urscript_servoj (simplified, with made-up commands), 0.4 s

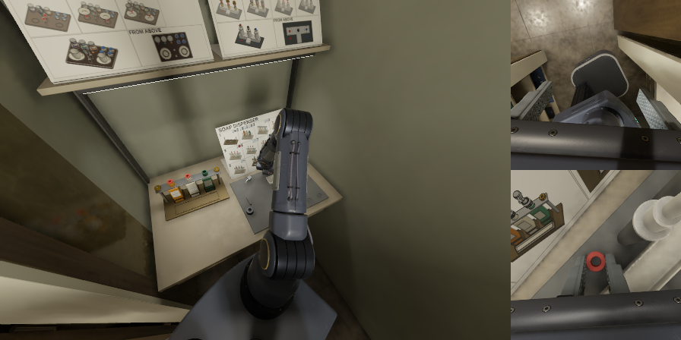R joints 39 43 -5 93 -72 18 82, 433 -573 29, 20 -35 -91, -87 -49 0, 24. L joints 6 -33 -12 112 -26 94 35, 169 385 390, 0 0 -100, 82 -57 0, 110. Torso joints 587. Base. Head -45 48. Camera 26 -57 779, 47 -47 -75, -71 -70 0
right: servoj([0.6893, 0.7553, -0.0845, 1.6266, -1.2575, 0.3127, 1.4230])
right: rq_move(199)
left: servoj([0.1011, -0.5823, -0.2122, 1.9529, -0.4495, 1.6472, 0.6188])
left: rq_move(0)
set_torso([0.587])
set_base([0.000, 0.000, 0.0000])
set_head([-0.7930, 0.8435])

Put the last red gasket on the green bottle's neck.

right: servoj([0.6906, 0.6913, -0.0407, 1.6523, -1.1996, 0.3659, 1.3594])
right: rq_move(255)
set_base([0.000, 0.000, -0.0001])
